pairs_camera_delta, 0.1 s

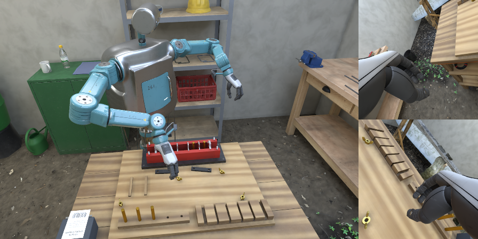R -33 222 968, 3 84 55, 41 49 -77, 27, tips 15 26 124, 21 68 125, 4 68 125. L 321 -132 1360, 3 83 56, -74 -36 57, 23, tips 15 -28 124, 22 -66 125, 5 -66 125. Base. Camera 1716, -3 -83 -56

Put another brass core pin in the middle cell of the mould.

R: position x=-23 y=+28 z=-42 rotation rx=+0.0 ry=-1.2 rz=-0.9 grip=-1 thumb thumb_x=+0 thumb_y=+0 thumb_z=+0 index index_x=+0 index_y=+0 index_z=+0 middle middle_x=+0 middle_y=+0 middle_z=+0 | L: position x=+0 y=+0 z=+0 grip=+1 thumb thumb_x=+0 thumb_y=+0 thumb_z=+0 index index_x=+0 index_y=+0 index_z=+0 middle middle_x=+0 middle_y=+0 middle_z=+0 | base forward=+0 left=+0 turn_left=+0.0
